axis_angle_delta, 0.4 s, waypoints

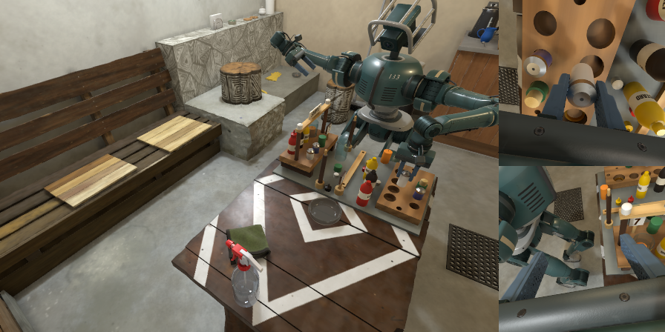R 325 -257 340, -25 79 -57, 95 30 0, 92. L 482 328 123, 0 0 -100, 18 -98 0, 31. Base. Camera 1406 485 784, -52 -58 -63, -73 68 -3

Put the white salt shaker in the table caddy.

right position: 0.0 0.0 0.0
left position: 3.7 6.6 -1.3; rotation: 0.02 -0.01 1.00 13.4; gripper: 2.6
base: 0.0 0.0 0.0
